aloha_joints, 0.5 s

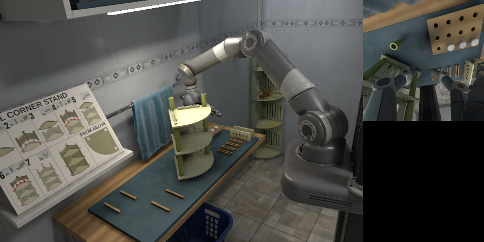R joints 43 50 25 71 -44 86 79, 617 -302 161, -13 7 -99, -51 -86 1, 34, tips 0 -29 176, 30 125 157, 0 28 179, -30 124 157. Torso joints 711. Base. Camera 100 949 802, 40 -82 -42, -91 -40 -9
[0.746, 0.865, 0.434, 1.239, -0.769, 1.501, 1.373, 0.22, 0.000, -0.029, 0.176, 0.030, 0.125, 0.157, 0.000, 0.028, 0.179, -0.030, 0.124, 0.157, 0.711, 0.000, 0.000, 0.000]

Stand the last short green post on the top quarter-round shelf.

[0.700, 0.889, 0.414, 1.223, -0.693, 1.413, 1.785, 0.23, 0.000, -0.029, 0.176, 0.030, 0.124, 0.158, 0.000, 0.028, 0.178, -0.030, 0.124, 0.158, 0.711, 0.000, 0.000, 0.000]
